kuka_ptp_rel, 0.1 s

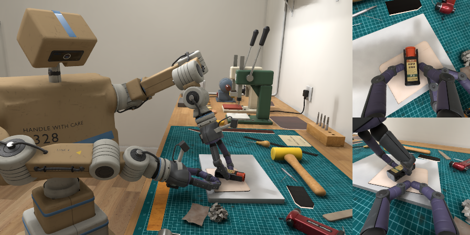R joints 79 -15 -73 47 -23 -5 154, 552 245 28, 40 86 -33, 90 -43 0, 0, tips 0 -8 145, 0 6 144. L joints -52 146 65 97 -72 -3 -93, 548 303 37, 49 10 -86, 41 -90 13, 30, tips 0 24 146, 0 -22 146. Torso joints 329. Camera 994 -281 384, -73 63 -25, 65 76 1

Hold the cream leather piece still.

R: PTP_REL {A1 0.01, A2 -0.03, A3 -0.01, A4 -0.05, A5 0.00, A6 0.02, A7 -0.01}
R: GRIP(1.3)
L: GRIP(34.7)
L: SET_thumb({thumb_x 0.0, thumb_y 1.4, thumb_z 0.0})
L: SET_index({index_x 0.0, index_y -1.5, index_z 0.1})
